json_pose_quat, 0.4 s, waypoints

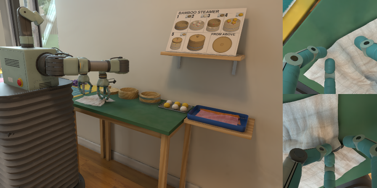R 476 -124 41, -2 -4 -100, -87 -48 4, 17, tips 0 -5 146, 28 16 147, -11 6 148. L 469 84 45, -1 3 -100, 97 -26 -1, 36, tips 0 51 147, 12 -7 147, -12 -7 147. Base. Camera -556 -1108 484, 81 51 -28, 54 -84 3
{"right": {"position": [0.476, -0.124, 0.041], "rotation": [0.022, 0.861, -0.508, 0.001], "gripper": 0.017, "thumb": [0.000, -0.005, 0.146], "index": [0.028, 0.016, 0.147], "middle": [-0.011, 0.006, 0.148]}, "left": {"position": [0.469, 0.084, 0.045], "rotation": [0.016, -0.793, -0.608, -0.008], "gripper": 0.036, "thumb": [0.000, 0.051, 0.147], "index": [0.012, -0.007, 0.147], "middle": [-0.012, -0.007, 0.147]}, "base": [0.000, 0.000, 0.000]}

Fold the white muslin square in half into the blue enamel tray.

{"right": {"gripper": 0.002, "thumb": [0.000, -0.004, 0.145], "middle": [-0.004, 0.002, 0.144]}, "left": {"position": [0.463, 0.058, 0.028], "rotation": [0.002, -0.703, -0.711, -0.004], "gripper": 0.037, "index": [0.011, -0.007, 0.147]}}
